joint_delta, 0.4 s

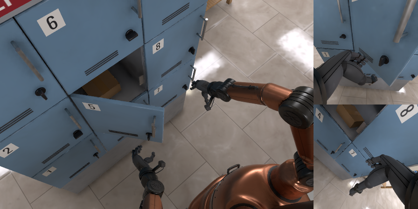R joints -41 38 -42 112 2 3 4, 535 -120 963, 0 0 -100, 100 0 0, 81, tips 13 -10 103, 18 89 104, 3 90 105, -11 90 102. L joints 71 44 54 127 -7 -19 1, 496 226 930, 33 -69 -64, -90 -43 1, 47, tips 13 -10 104, 18 -69 105, 3 -69 105, -10 -71 102. Torso joints 101. Camera 237 374 2059, 32 -26 -91, -64 -77 -1

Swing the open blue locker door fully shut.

R501500501500500500500500 L471620520475508413539501t499501500i500499500m500500500r500500500
